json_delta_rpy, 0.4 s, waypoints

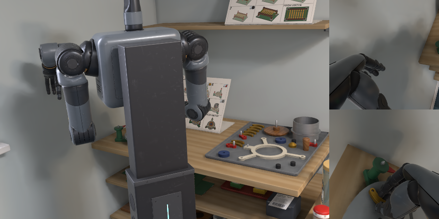R 577 -91 864, 0 1 -100, 98 22 0, 9, tips 17 32 124, 24 57 125, 6 57 125, -14 43 56. L 435 259 1145, 0 0 -100, -100 0 0, 96, tips 17 13 122, 29 -106 123, 6 -107 125, -18 -107 121. Base. Camera -1263 365 1530, 91 -31 -29, -35 -94 -7

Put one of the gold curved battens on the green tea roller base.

{"right": {"position": {"x": 2.7, "y": -0.4, "z": 0.7}, "rotation": {"roll": 0.0, "pitch": 0.0, "yaw": 0.1}, "grip": 0.00, "thumb": {"thumb_x": 1.0, "thumb_y": 12.5, "thumb_z": -3.6}, "index": {"index_x": -1.0, "index_y": -7.7, "index_z": -3.1}, "middle": {"middle_x": 0.0, "middle_y": -5.4, "middle_z": -2.3}, "ring": {"ring_x": 0.1, "ring_y": 0.0, "ring_z": -0.1}}, "left": {"position": {"x": -0.9, "y": -0.1, "z": 0.5}, "rotation": {"roll": 0.0, "pitch": -0.1, "yaw": 0.0}}, "base": {"forward": -0.1, "left": 0.0, "turn_left": 0.0}}
